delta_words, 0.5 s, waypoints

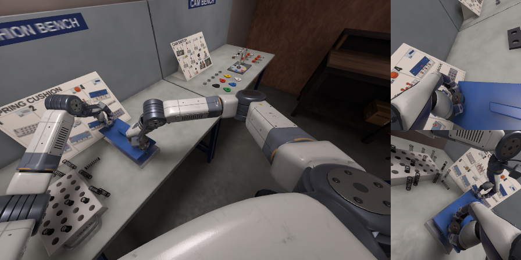R -233 477 322, 1 100 0, -97 1 25, 24, tips 15 28 124, 24 68 125, 7 68 125, -10 40 59, -21 39 53. L -436 476 457, 0 100 -1, 9 -1 -100, 24, tips 16 -28 124, 23 -67 125, 6 -68 125, -10 -40 59, -21 -39 54. Base. Camera 586, 0 76 65, 100 0 0

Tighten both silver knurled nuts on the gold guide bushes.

R left 1 up 1 away 1 cw 51 close 15t502517495i499492498m500492497r500502497l500501499 L away 1 cw 51 close 15t500484496i499505498m500508497r500499498l500499498 B500500500
